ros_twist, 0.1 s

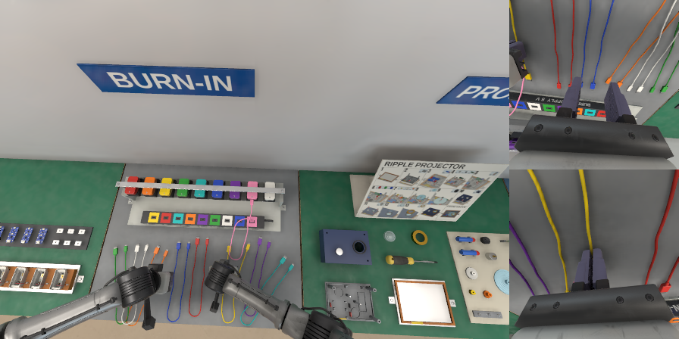R 153 109 19, 0 1 -100, 4 100 1, 3. L 144 296 154, 0 0 -100, 4 100 0, 38. Base. Head 0 69. Camera 216 0 941, 36 0 -93, 0 -100 0

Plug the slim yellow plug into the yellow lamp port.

right_twist: {linear: {x: -0.138, y: 0.010, z: 0.003}, angular: {x: 0.00, y: 0.00, z: 0.00}}
right_gripper: {position: 0.000}
left_twist: {linear: {x: 0.000, y: 0.000, z: 0.000}, angular: {x: 0.00, y: 0.00, z: 0.00}}
left_gripper: {position: 0.038}
cmd_vel: {linear: {x: 0.000, y: 0.000}, angular: {z: 0.00}}
head: {pan: 0.00, tilt: 0.00}
